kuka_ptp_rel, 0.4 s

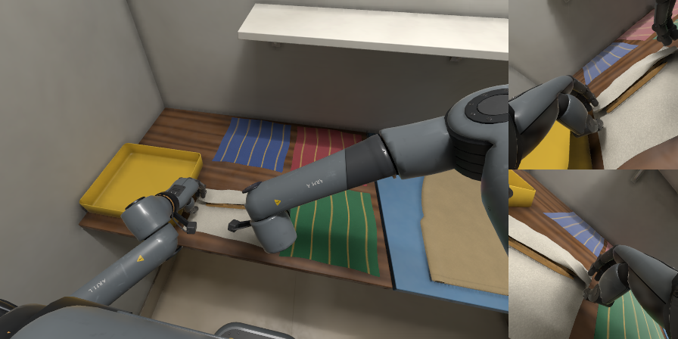R joints 92 25 -109 107 -149 75 -57, 468 37 41, 23 1 -97, 97 3 23, 26, tips 17 25 123, 25 68 125, 6 68 124, -13 40 67. L joints -24 43 -21 129 -5 -45 45, 447 253 39, 23 -3 -97, -97 3 -23, 27, tips 17 -25 124, 25 -68 124, 6 -68 124, -13 -40 67. Torso joints 677. Base. Head 11 50. Camera 125 15 627, 62 13 -77, 20 -98 0

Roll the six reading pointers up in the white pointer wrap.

R: PTP_REL {A1 2.00, A2 3.68, A3 1.76, A4 1.17, A5 6.54, A6 -3.88, A7 -4.46}
L: PTP_REL {A1 2.36, A2 4.22, A3 1.04, A4 3.70, A5 7.95, A6 -6.94, A7 -1.12}
